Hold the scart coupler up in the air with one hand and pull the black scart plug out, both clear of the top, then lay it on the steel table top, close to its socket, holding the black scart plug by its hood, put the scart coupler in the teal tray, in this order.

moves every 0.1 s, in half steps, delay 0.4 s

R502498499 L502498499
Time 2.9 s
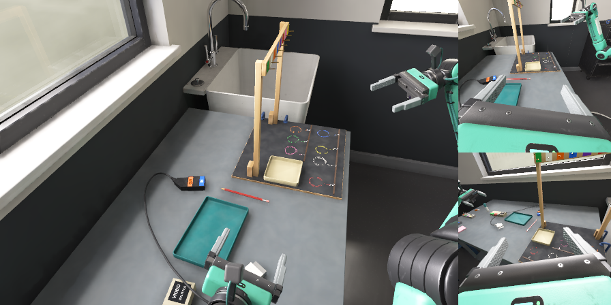C540 R610618450405528485483495598110e701680423 L507633336532521592591522464110e546676235

hold
L501500502500500504500
L501502506500502512500
L500506512501504518500
L496510516501506525500e481494504
L495512522501506532500e476490503
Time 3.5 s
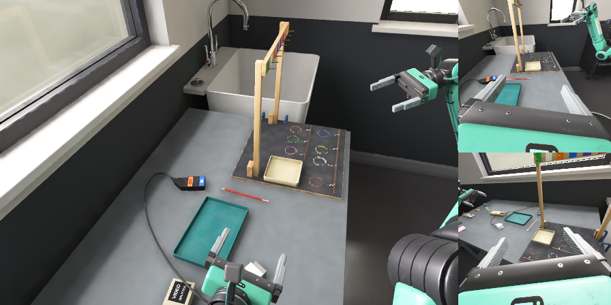C540 R610618450405528485483495598110e701680423 L507633336532522592590523464110e545676236

L494512525500508539500e471492506
L493516530502512546500e467492511
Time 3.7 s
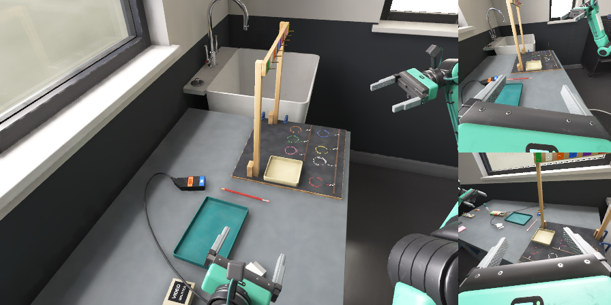C540 R610618450405528485483495598110e701680423 L507633337531523592588529463110e544676236

L490518534502514553500e461490512
L488518535501516560500e459490513
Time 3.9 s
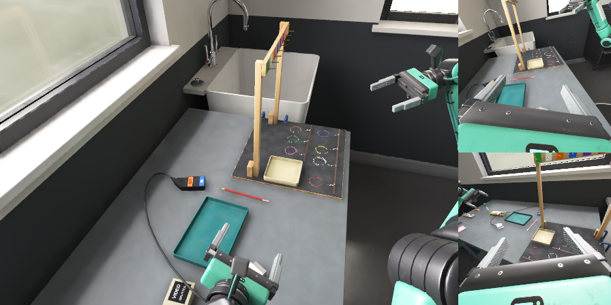C540 R610618450405528485483496598110e701680423 L506635339531526591585536461110e543676237

L488518538502520564500e455488515
L487518541500522570500e453484519
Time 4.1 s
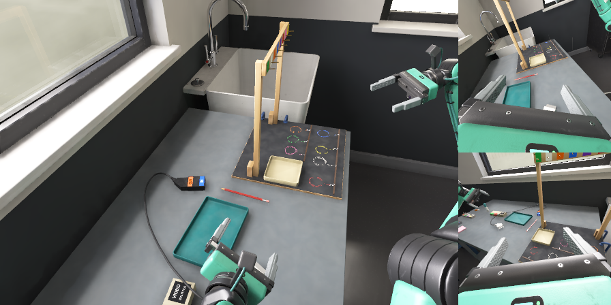C540 R610618450405528485483495598110e701680423 L505637343530532590573553457110e538674238

L486518543501526574500e451482520
L485518544501530579500e450480521
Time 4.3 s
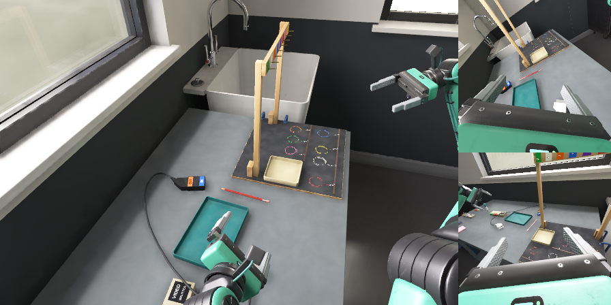C540 R610618450405528485483496598110e701680423 L504639347527538589557568454110e534673239

L482516544500532584500
L481514542497536588500
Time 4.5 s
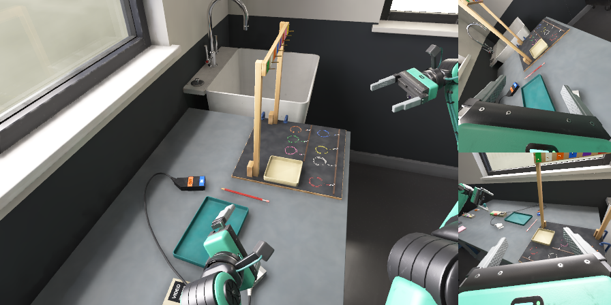C540 R610618450405528485483495598110e701680423 L502642352524544586533580450110e529672241

R503498498 L481510542495540589500
L479508543494542590500e446468526
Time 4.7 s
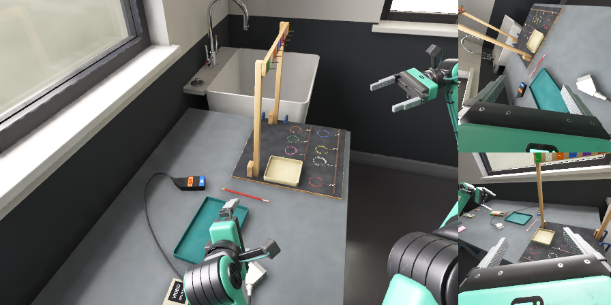C540 R610618450405528485483495598110e701680423 L500644357519551584503585448110e523670244

L478506541492544591500e449468528
L478502537489546593500e451464527
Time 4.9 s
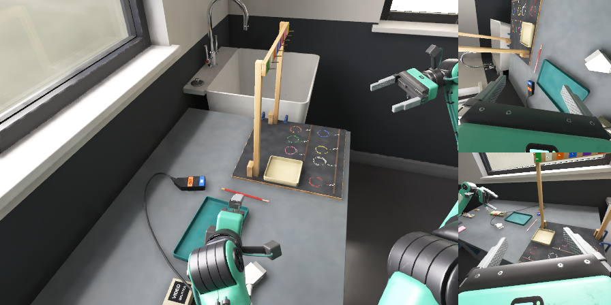C540 R610618450405528485483496598110e701680423 L498646362512557581468580449110e518667246

L478498534484548594500e452460524
L478496534483550592500e454458528
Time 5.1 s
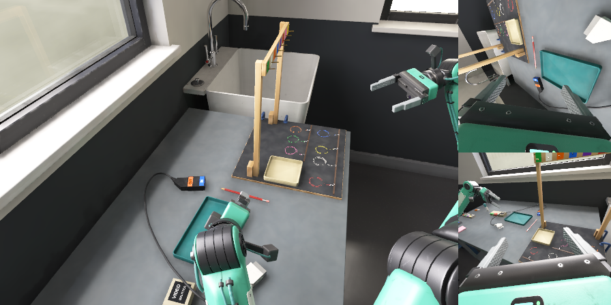C540 R610618449405528485483495598110e701680423 L495647367505562578436562455110e512663249

L478492534482550590500e458458528
L480488533479548590500e460458527
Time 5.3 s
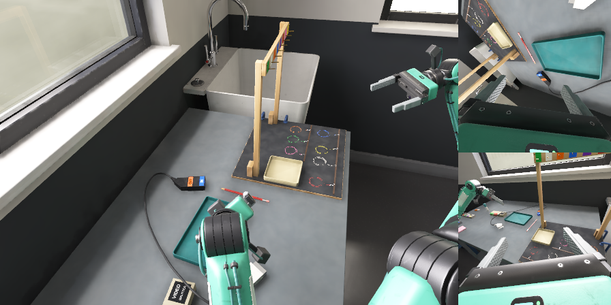C540 R610618450405528485483496598110e701680423 L493648372496565576412533467110e507660251

L484482531477546586500e462456525
L484480528475546583500e464456526
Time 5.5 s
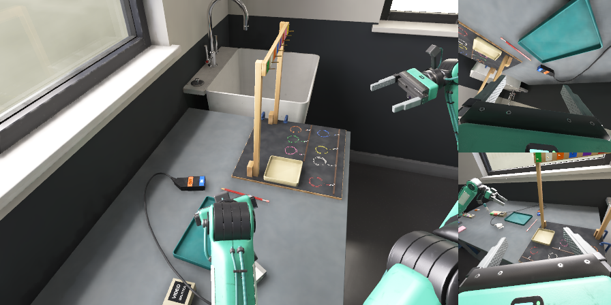C540 R610618450405528485483495598110e701680423 L490648376486567573401498484110e502655254

L486478527474544581500e469458526
L488476526476540576500e472458524
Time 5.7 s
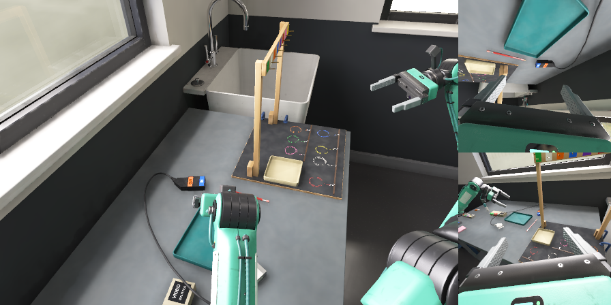C540 R610618450405528485483495598110e701680423 L487647380477566571407464503110e497651257

L491474524475536571500e474458523
L494476520475532567500e476464519
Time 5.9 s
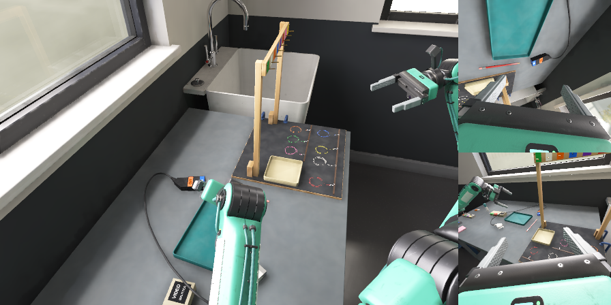C540 R610618450405528485483495598110e701680423 L485645383468564570425438523110e493646260

L495476519476530561500e480466517
L499476517479526555500e483464518
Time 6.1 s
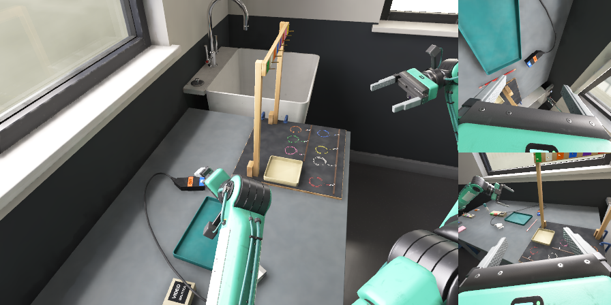C540 R610618450405528485483496598110e701680423 L484643385462561569444425536110e492644261

L499478514481522549500e485470514
L500480512484520543500e490474515
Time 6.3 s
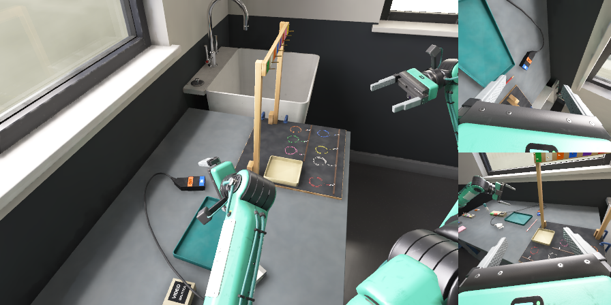C540 R610618450405528485483495598110e701680423 L483640389454556569477417552110e488638265

L501482509486516534500e491476508
L502486508489512528500e492480510
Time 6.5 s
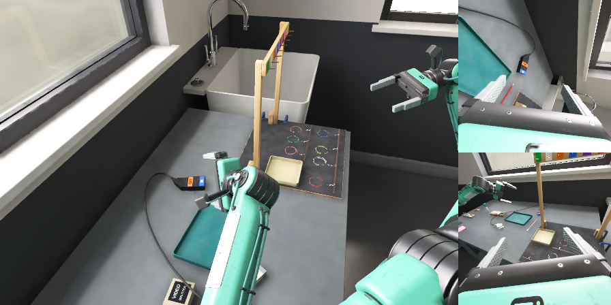C540 R610618450405528485483495598110e701680423 L482638391450552570500420560110e486634266

L503488505492508521500e494484509
L502492503494506513500e495488508
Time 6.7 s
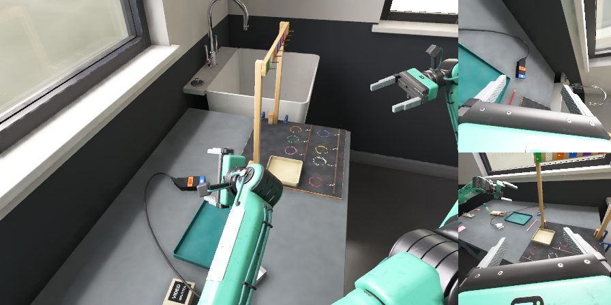C540 R610618450405528485483495598110e701680423 L482636392447548570518425564110e485632267

L503494501497502507500
hold
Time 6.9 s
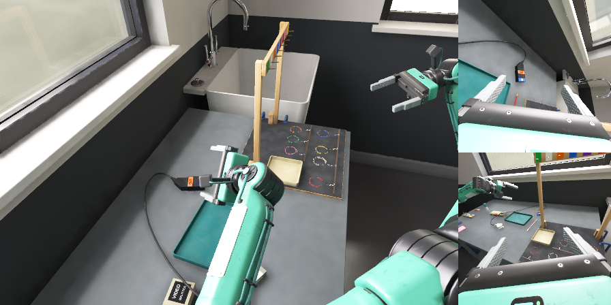C540 R610618449405528485483495598110e701680423 L482635393445545571529431566110e484630268

hold
hold
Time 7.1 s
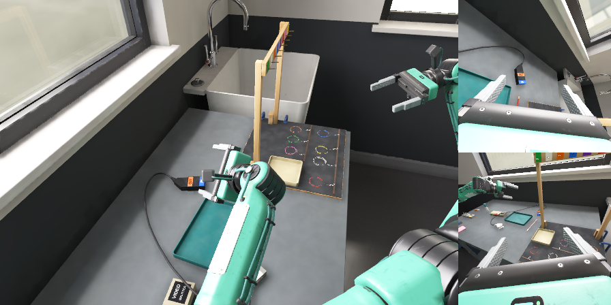C540 R610618450405528485483495598110e701680423 L482634394444544571534435567110e484629269

hold
hold
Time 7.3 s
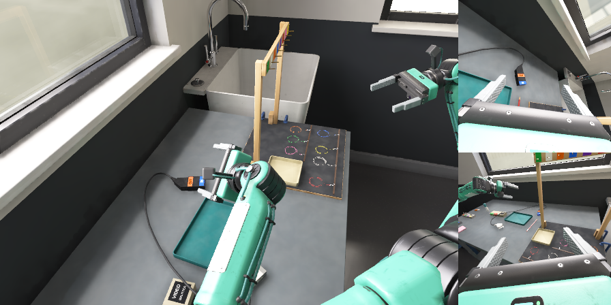C540 R610618450405528485483496598110e701680423 L482634394444543571535435568110e484628269

L503496498
hold
L502496496
L502496496
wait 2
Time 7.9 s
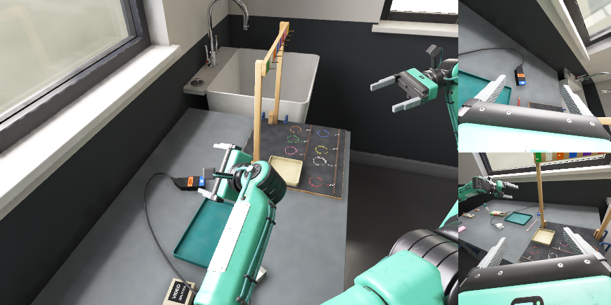C540 R610618450405528485483496598110e701680423 L482634394444543570535435568110e484628269

L502498499
L495500499500498500500
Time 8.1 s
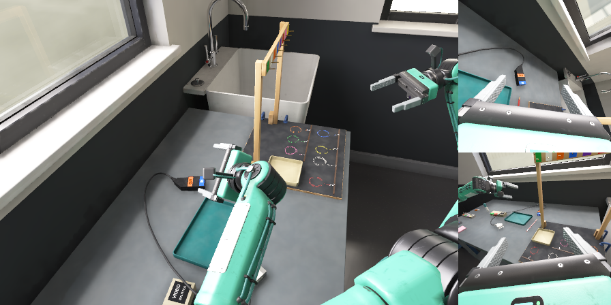C540 R610618450405528485483496598110e701680423 L482634394444543570535435568110e484629269

L486504497499496498500e500502504
L478508495497494499500e501512502
L473512493496492498500e501514506
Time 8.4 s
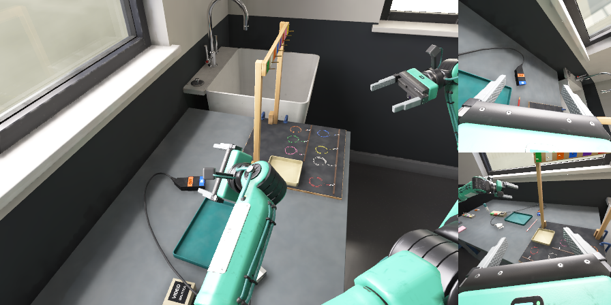C540 R610618450405528485483496598110e701680423 L482634394444543571535435568110e484629269

L466516495496490498500e501516509
L462522495495488496500e500518507
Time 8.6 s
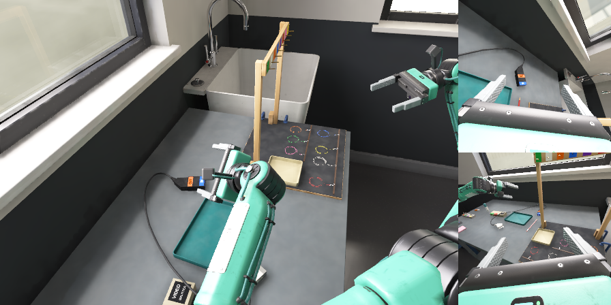C540 R610618450405528485483496598110e701680423 L480634394443544569533435568110e484629269

L456526494492486495500e499520514
L455532495492486495500e500526516
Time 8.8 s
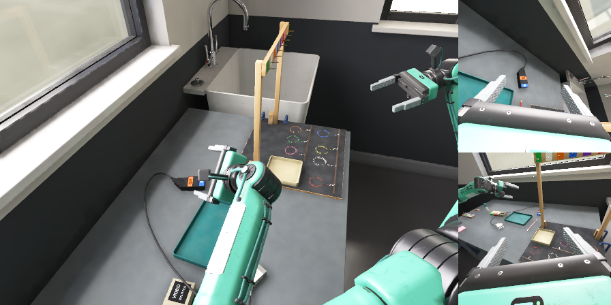C540 R610618449405528485483495598110e701680423 L477636393441545567531436570110e484632269

L453536496491486494500e501532518
L456540496489486493500e501532525
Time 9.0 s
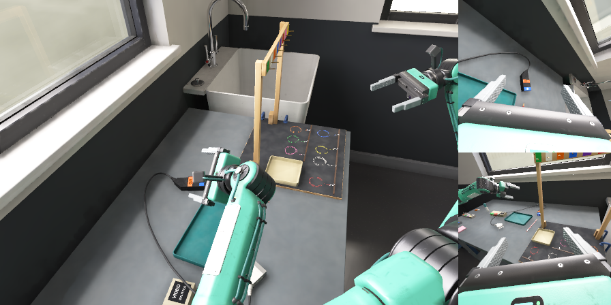C540 R610618449405528485483496598110e701680423 L474638393440547565528436572110e484633270

L459544501489488493500e501532532
L462550507489488493500e500534535
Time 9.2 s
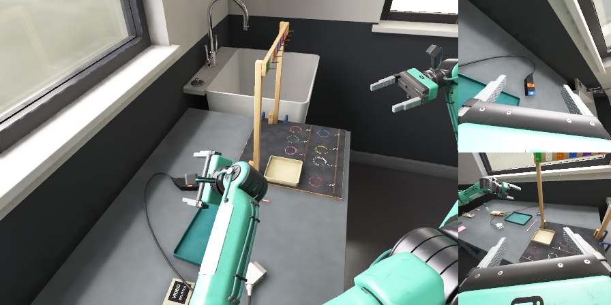C540 R610618449405528485483495598110e701680423 L469641392437550560523438575110e485635271

L467550511488488491500e500534542
L473550517485490490500e498532548
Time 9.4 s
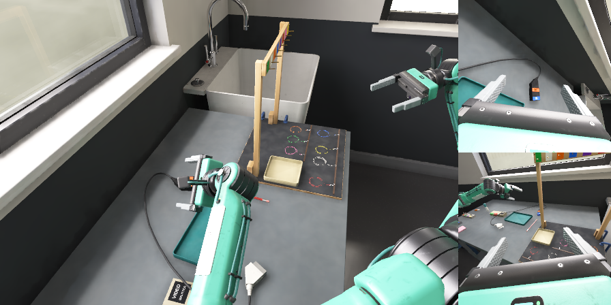C540 R610618449405528485483495598110e701680423 L463645392436554555517440578110e485639273

L478550522483494491500e498530555
L484550528481496493500e498530559
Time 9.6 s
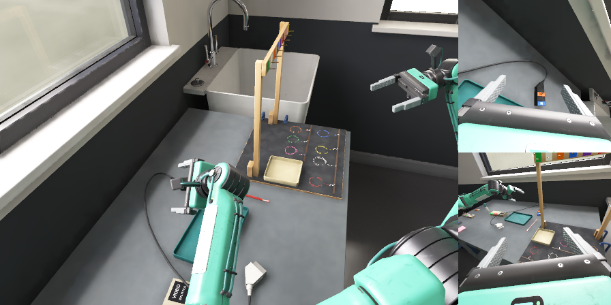C540 R610618449405528485483496598110e701680423 L457653393435559548510444582110e485645278

L490544534482496494500e500526566
L497538537482498494500e500520570
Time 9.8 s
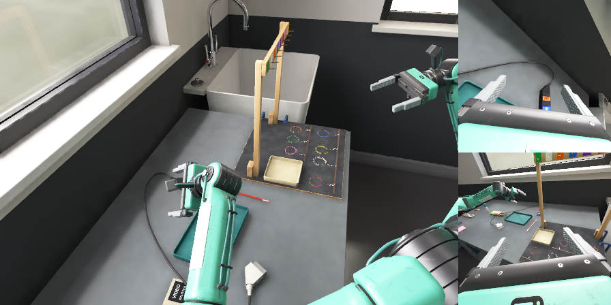C540 R610618450405528485483495598110e701680423 L455657394436563543506447585110e485647280

L501532541482500494500e500514570
L504526545482500497500e500508573
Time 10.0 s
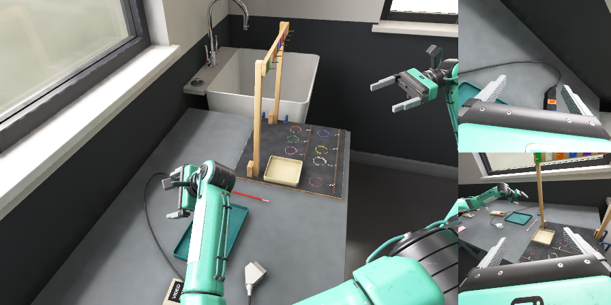C540 R610618450405528485483495598110e701680423 L452664398437569536502455589110e485651289

L505518544483500499500e498502571
L508512544481502500500e500498570
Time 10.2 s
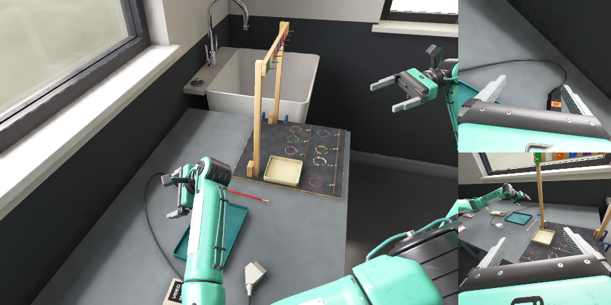C540 R610618450405528485483495598110e701680423 L451669403439573531500461592110e485653296

L508504544482504501500e500492570
L507496543483504503500e500486566
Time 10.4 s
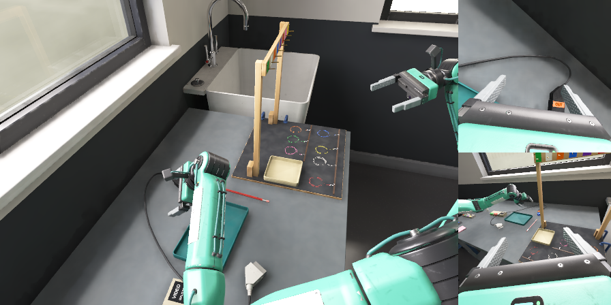C540 R610618450405528485483495598110e701680423 L451672406440575527499466594110e485654300

L507490538486502504500e501484560
L507486535486502504500e502482557
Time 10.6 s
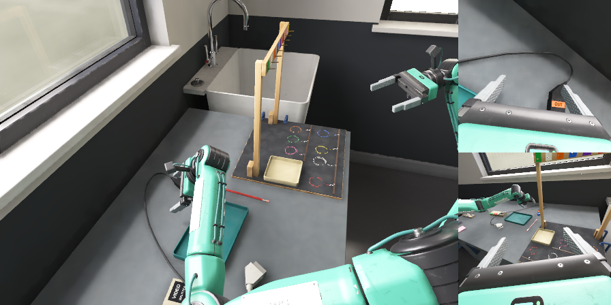C540 R610618450405528485483496598110e701680423 L451675413440578520500475597110e484654311

L507484531486502504500e503482552
L505482527489502504500e503480547
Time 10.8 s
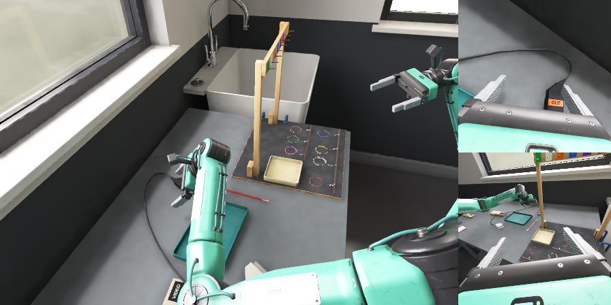C540 R610618450405528485483496598110e701680423 L452675417440578517501480598110e484653315

L505482523491502505500e502480538
L504482519491502505500e504486533
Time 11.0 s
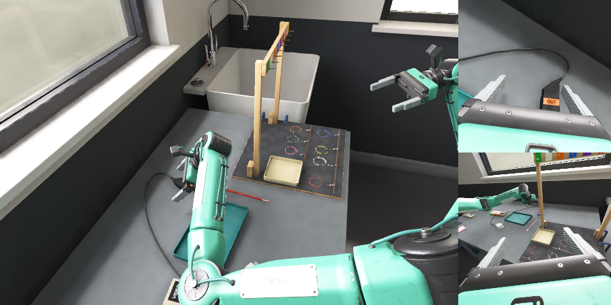C540 R610618450405528485483495598110e701680423 L452674421439578513502485599110e484651321

L504484514493502504500e503488528
L501488509495500503500e503490521
